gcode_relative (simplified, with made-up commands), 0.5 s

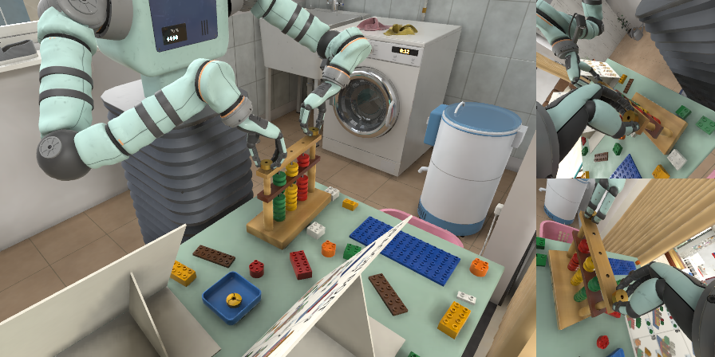R 415 -81 932, 0 0 -100, 77 64 0, 16, tips 11 23 104, 21 51 105, 3 52 105. L 396 108 932, 0 0 -100, 16 99 0, 17, tips 13 -24 104, 20 -53 105, 5 -55 105. Base. Camera 864 -548 1320, -58 60 -55, 74 68 -3

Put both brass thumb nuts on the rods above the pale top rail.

T1 G91 G1 X1.8 Y-0.4 Z0.7 A0.3 B0.1 C-55.7 S1.2
T2 G91 G1 X0.1 Y1.3 Z-0.3 A-0.1 B0.0 C-55.6 S2.4
